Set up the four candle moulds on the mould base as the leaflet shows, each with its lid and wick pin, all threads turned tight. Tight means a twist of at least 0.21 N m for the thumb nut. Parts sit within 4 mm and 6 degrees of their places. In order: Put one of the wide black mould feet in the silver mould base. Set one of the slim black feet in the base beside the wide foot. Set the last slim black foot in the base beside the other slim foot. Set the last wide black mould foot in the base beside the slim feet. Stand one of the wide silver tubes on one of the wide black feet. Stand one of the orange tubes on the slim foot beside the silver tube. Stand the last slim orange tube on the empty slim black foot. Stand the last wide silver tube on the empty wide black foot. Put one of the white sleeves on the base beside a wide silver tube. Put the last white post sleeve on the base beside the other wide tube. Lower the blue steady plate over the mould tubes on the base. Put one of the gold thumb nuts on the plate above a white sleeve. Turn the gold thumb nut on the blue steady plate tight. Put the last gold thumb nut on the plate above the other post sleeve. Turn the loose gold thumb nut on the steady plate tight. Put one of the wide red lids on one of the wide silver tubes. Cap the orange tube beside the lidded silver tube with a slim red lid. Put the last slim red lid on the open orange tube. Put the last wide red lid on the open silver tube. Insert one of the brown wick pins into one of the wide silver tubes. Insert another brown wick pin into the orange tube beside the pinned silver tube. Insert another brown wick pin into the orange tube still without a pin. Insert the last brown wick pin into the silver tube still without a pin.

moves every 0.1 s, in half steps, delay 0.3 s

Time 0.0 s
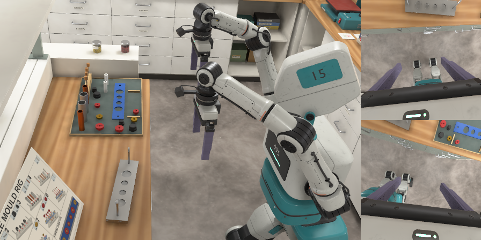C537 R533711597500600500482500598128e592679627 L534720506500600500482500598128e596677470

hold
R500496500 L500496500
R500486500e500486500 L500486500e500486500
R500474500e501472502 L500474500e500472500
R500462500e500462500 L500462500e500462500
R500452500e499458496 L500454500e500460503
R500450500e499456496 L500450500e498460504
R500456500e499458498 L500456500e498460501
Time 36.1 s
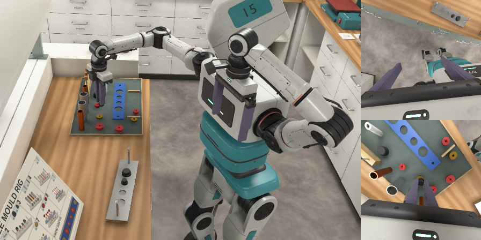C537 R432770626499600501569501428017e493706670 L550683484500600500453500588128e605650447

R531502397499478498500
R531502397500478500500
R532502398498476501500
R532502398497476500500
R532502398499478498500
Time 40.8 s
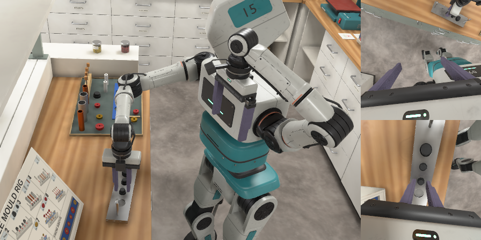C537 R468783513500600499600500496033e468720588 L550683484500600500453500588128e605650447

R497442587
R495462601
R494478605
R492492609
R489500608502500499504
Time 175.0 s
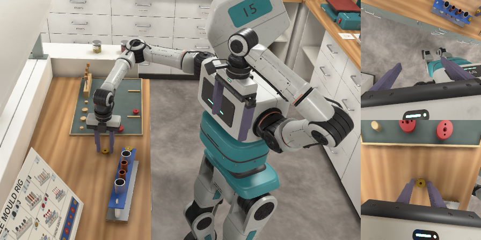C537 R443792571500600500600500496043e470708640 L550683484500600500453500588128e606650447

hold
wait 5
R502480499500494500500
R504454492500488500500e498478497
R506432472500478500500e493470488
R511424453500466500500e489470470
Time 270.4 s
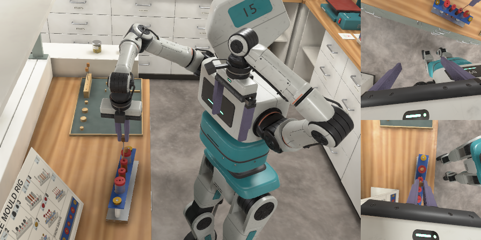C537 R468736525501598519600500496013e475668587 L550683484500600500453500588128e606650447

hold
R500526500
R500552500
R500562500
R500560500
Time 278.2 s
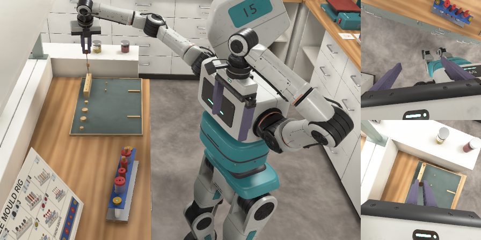C537 R409734678491595530596501527014e488688664 L550683484500600500453500588128e606650447

R536496397498508497500
R536498397499506498500
R536498395499506498500
R536498395496508498500
R536498397496508498500
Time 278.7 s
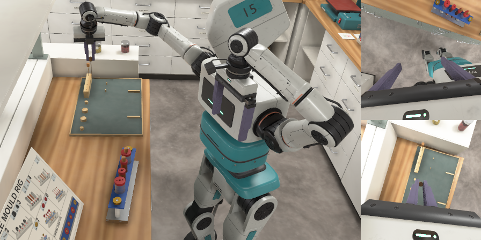C537 R418730654493595531598501521014e488686663 L550683484500600500453500588128e606650447

R536498397499508498500e480472465
R536498397499508498500
R535496396497508500500
R536498397497508500500e477466449
R535496399499508498500e483456442
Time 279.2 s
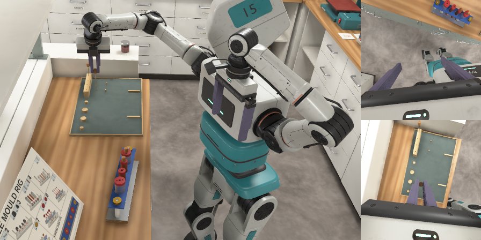C537 R428729626495595531599501514014e483681656 L550683485500600500453500588128e606650447

R535494399499508498500e483462440
R535496399497508500500e482470435
R535496399497508500500
R536496400499508498500
R535496399500506500500e495464420
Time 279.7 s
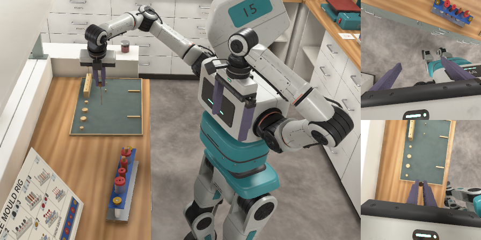C537 R438727598497595531600501507014e478672641 L550683484500600500453500588128e606650447

R535494399498506501500e503460416
R536492400498508501500e503476416
R534494401497508500500e501488415
R533496400497506500500
R535496399498506501500
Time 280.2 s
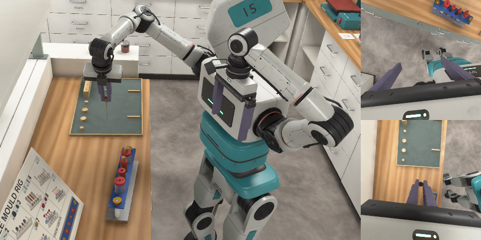C537 R449726567499595531600501499014e475662614 L550683484500600500453500588128e606650447

R535498399498506501500
R536500400500506500500
R534504401500504500500
R533510403498504501500
R530518410498504501500
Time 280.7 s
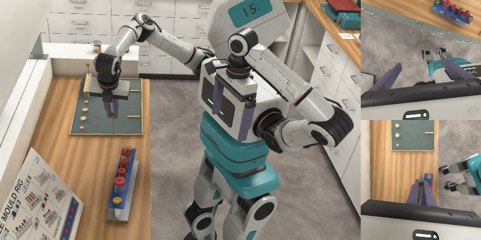C537 R459725539501595530600502492014e478662588 L550683484500600500453500588128e606650447

R526526423498504501500
R517532448
R509532470
R503520488
hold
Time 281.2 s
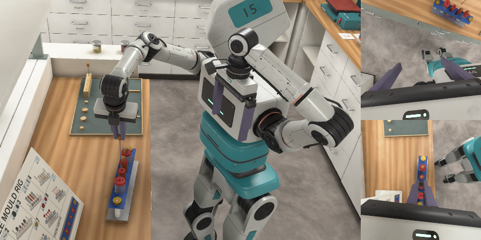C537 R467728517502595531599502488014e484668569 L550683484500600500453500588128e606650447

hold
hold
R498506501e501496502
R500512500
R500512500
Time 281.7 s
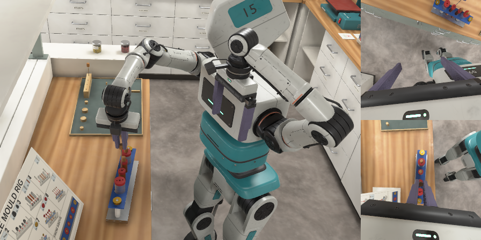C537 R468733513502595530599502488014e485671565 L550683484500600500453500588128e606650447

R500512500
R500512500499502498500
R500510500
R500506500500500500500
hold
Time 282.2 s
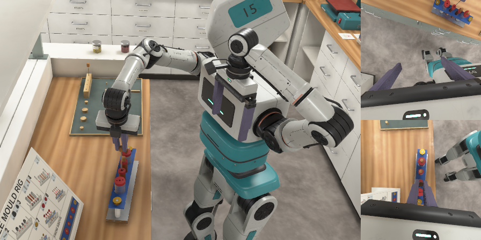C537 R468736513502595530599502488014e485671566 L550683484500600500453500588128e606650447

hold
hold
R500526500
R500552500
R500562500
R500560500
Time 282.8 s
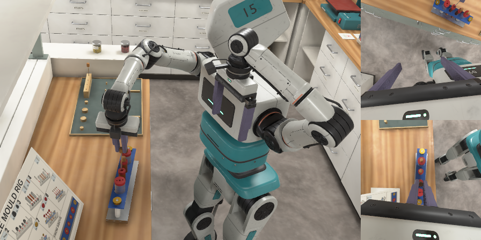C537 R468737513502595530599502488014e485672566 L550683484500600500453500588128e606650447

R500560500
R500558500
R500542500
R500522500
R499508498
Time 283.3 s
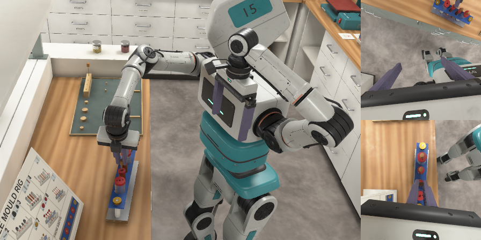C537 R468753513502595530599502488014e481678566 L550683484500600500453500588128e606650447

R500502500
hold
hold
R500500500500500500516
hold
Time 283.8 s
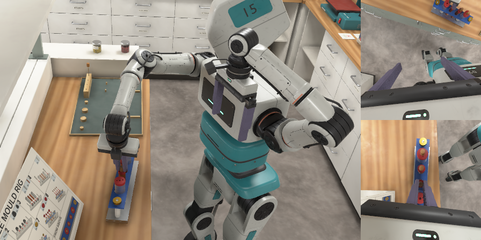C537 R468759513502595530599502488014e480681565 L550683484500600500453500588128e606650447

hold
hold
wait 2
R500474503
R496448511500498500500
R487442536500496500500
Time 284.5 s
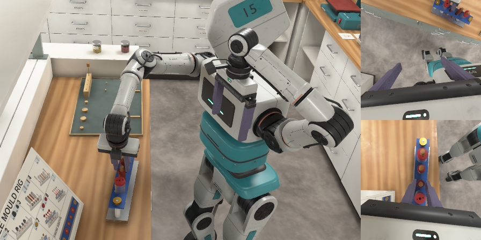C537 R468759513502595530599502488030e480681566 L550683484500600500453500588128e606650447

R478450566502496499500e484454561
R471464589502494499500
R467478600502494499500
R467488603502492499500
R466494606504492499500
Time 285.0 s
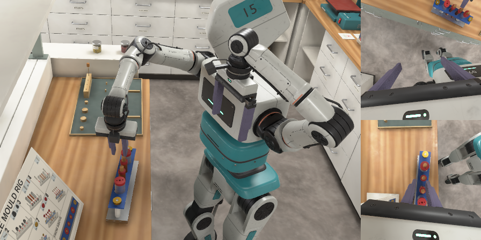C537 R464747523501595530600502491030e479673574 L550683484500600500453500588128e606650447

R466500606504492499500
R466502606504492499500
R465502604503490500500e498496591
R465504604503490500500e504498589
R465504604503490500500e508506588
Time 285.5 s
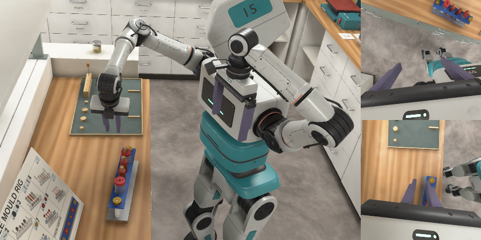C537 R455744552499595531600501498030e472668600 L550683484500600500453500588128e606650447

R466504606504490499500e510514587
R466502606504490499500e515516583
R465502604503490500500e519518582
R465504604503490500500e522522579
R465504604504490499500e526524574
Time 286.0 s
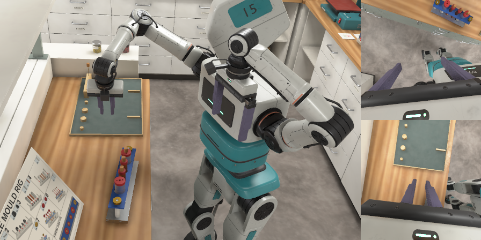C537 R445745581496594533600501508030e473669626 L550683484500600500453500588128e606650447

R465502604504490499500e529528572
R465502604503490500500
R465504604503488500500e529546566
R466504606504488502500
R465504607504490502500
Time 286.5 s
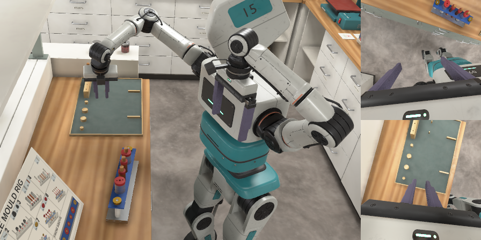C537 R435746610493594534598500518030e480676648 L550683484500600500453500588128e606650447

R465502604503490500500
R465502604504490499500
R465502604506490501500
R464502603504490502500
R462502604502490503500
